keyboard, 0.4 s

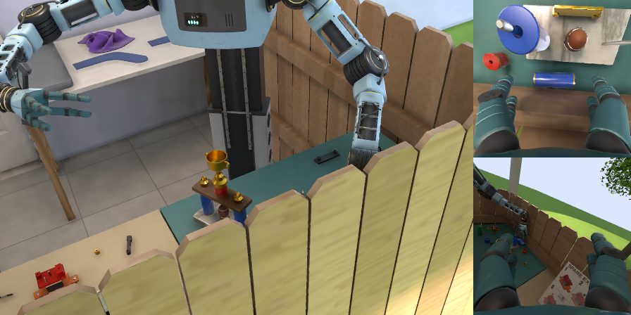R -421 538 874, 93 7 -37, -32 -35 -88, 112, tips 19 -66 131, 19 66 131, -19 66 131, -19 -66 131. L 224 933 844, -8 100 0, 87 7 50, 112, tips 19 66 131, 19 -66 131, -19 -66 131, -19 66 131. Base. Camera 1035, -5 62 78, 100 8 0

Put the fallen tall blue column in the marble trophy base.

L> f36
